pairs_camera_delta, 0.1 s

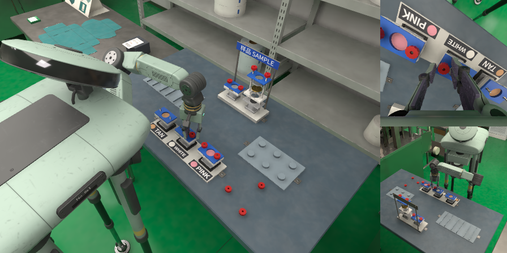R 9 28 1070, 0 68 73, -95 -23 21, 34. Base. Camera 899, 0 -68 -73

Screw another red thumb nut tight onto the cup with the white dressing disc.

position x=+0 y=+0 z=+0 rotation rx=+0.0 ry=-18.7 rz=-20.1
